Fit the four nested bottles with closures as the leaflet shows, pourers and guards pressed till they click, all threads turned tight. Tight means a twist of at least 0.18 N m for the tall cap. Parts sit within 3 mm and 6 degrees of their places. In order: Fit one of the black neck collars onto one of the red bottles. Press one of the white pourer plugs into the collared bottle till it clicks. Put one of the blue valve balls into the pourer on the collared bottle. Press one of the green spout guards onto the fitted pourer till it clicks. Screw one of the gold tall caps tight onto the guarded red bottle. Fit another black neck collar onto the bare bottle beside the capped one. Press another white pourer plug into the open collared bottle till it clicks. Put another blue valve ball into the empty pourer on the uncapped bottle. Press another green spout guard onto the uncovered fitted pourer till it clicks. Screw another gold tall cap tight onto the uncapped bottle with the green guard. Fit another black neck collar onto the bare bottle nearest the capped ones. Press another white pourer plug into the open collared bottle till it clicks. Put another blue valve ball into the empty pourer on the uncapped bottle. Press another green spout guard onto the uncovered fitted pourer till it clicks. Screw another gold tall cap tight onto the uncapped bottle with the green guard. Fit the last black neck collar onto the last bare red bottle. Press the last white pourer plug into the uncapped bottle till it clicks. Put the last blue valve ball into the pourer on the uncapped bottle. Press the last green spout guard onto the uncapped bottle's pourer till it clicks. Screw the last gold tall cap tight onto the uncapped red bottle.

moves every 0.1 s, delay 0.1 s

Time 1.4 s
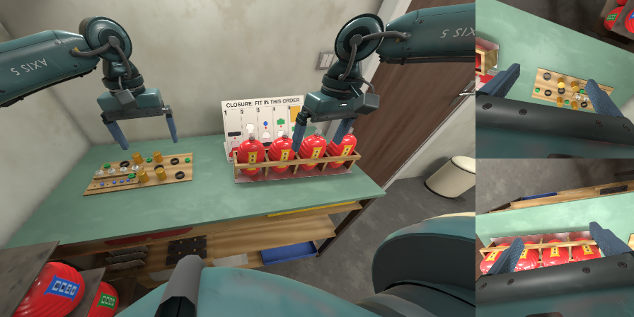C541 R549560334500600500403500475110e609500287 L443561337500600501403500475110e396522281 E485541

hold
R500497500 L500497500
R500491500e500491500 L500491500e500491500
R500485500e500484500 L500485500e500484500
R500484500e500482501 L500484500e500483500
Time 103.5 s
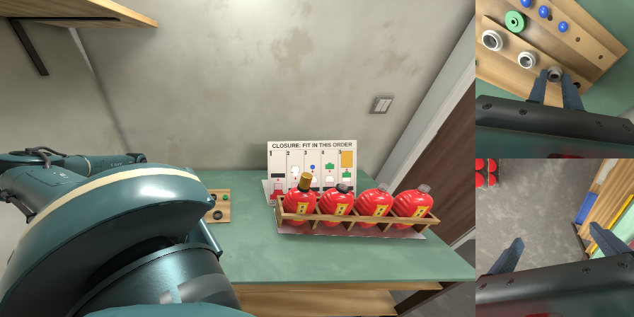C533 R613563217500600501445500583110e589502146 L403637378500600501407500462021e401547311 E556532

hold
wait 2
L500479500e496495492
L503460500
L515456498500499500500
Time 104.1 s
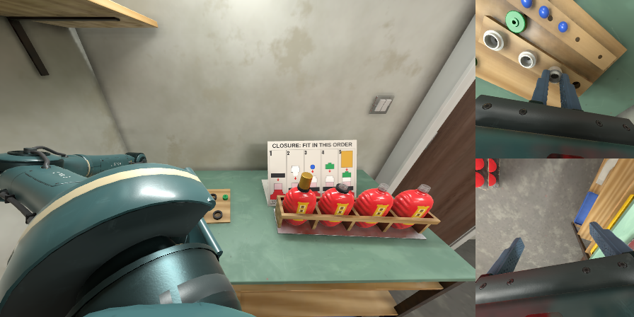C533 R613562217500600500445500583110e589502146 L403631378500600501407500462019e400543308 E556532

L530463496
L540468496500498500500e499485496
L545469495500497500500e500490499
L547470495500497500500e501493502
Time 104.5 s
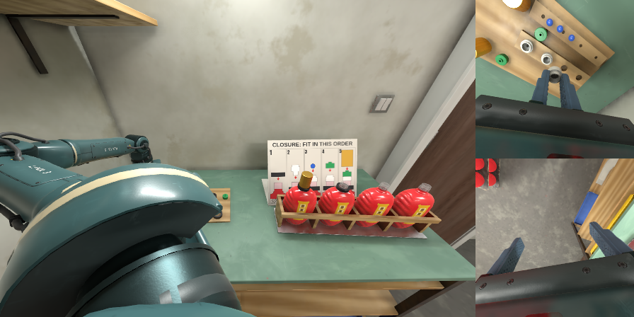C533 R613563217500600500445500583110e589502146 L416616376500600501408500460019e399537306 E556532

L548472494499497499500
L549473495499497499500
L549475495500496500500
L549476494500496500500
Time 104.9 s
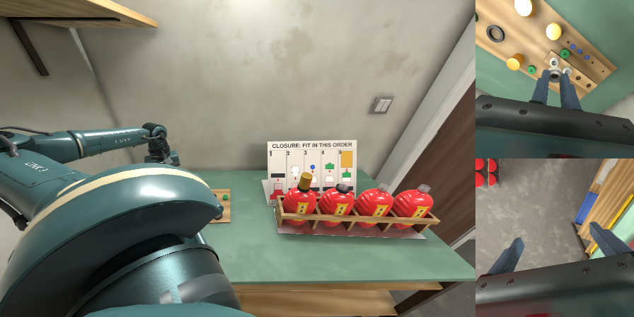C533 R613563217500600501445500583110e589502146 L436604374500600501410500456019e401535310 E556532

L550477494500497499500e509501519
L550477494500497499500e511503522
L550478495500497500500e514503526
L551479495499497500500e517505530
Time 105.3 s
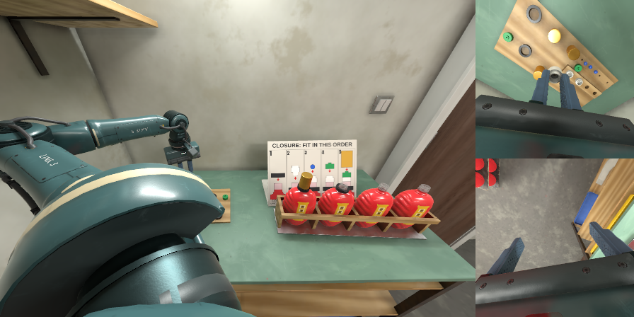C533 R613563217500600500445500583110e589502146 L457594372500600501413501451019e405535319 E556532

L552480494499497500500
L551481494500497499500
L551482494500497499500
L552482494500497500500
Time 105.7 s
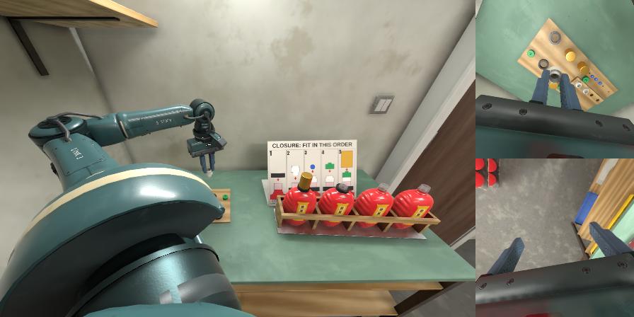C533 R613563217500600501445500583110e589502146 L478586369500600501415501448019e415538333 E556532

L553483495500496500500
L553485495500496500500
L553486494500497500500
L553487494500497500500
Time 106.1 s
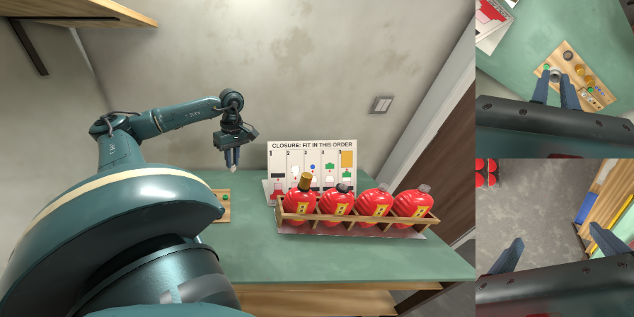C533 R613563217500600500445500583110e589502146 L501579367500600500418500443019e434542347 E556532

L554487494500497499500
L554488494500497499500
L554490494500497500500e555500516
L555493494501497500500e553495511
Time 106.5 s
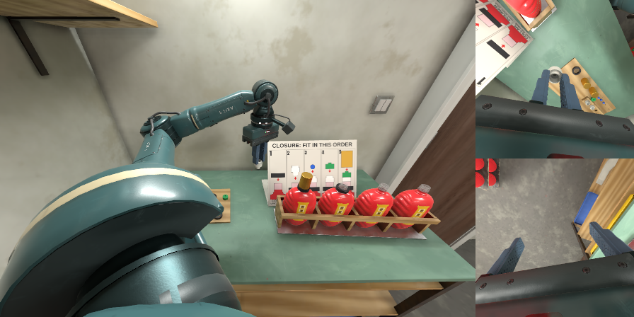C533 R613563217500600500445500583110e589502146 L521574365500600500420500440019e451545355 E556532

Re500500500 L555494494501497499500e551487506
L554496494500497499500e549485502
L554496494500497499500e548481498
L555499494500497500500e550486495
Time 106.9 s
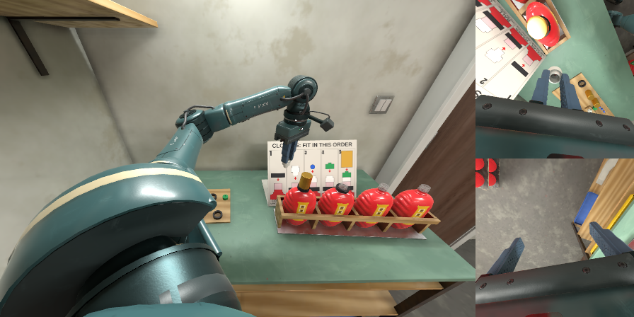C533 R613563217500600500445500583110e589502146 L547571362500600500423500436019e478538357 E556532

L555501494501497500500e552491491
L555505494500497499500
L554508495500497499500
L555510494500497499500
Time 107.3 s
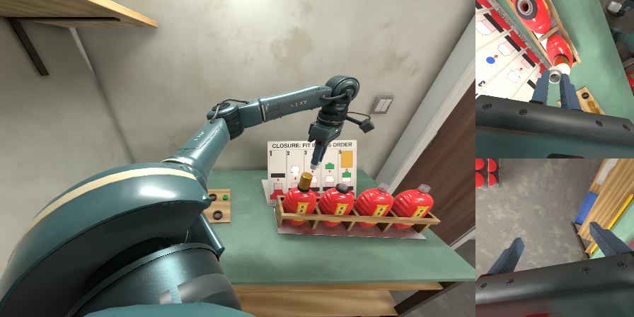C533 R613563217500600500445500583110e589502146 L567571359500600500426500433019e495536354 E556532

L553514494501497500500
L544515495501497499500
L533514497
L518512499
